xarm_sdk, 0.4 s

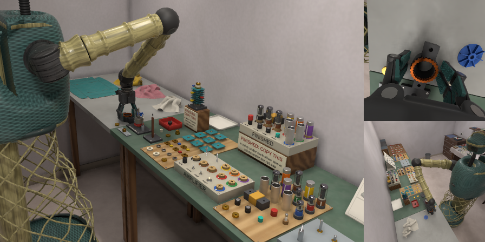R 535 70 25, -1 0 -100, 100 -1 -1, 71. Base. Camera -321 -1737 819, 52 77 -38, 83 -55 2
arm.set_servo_cartesian([535.2, 69.9, 25.3, -179.6, -0.1, 89.5])
arm.set_gripper_position(542)
base.move(0.0, 0.0, 0.0)

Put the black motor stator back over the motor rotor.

arm.set_servo_cartesian([534.7, 70.4, 24.8, -179.6, -0.1, 89.5])
arm.set_gripper_position(322)
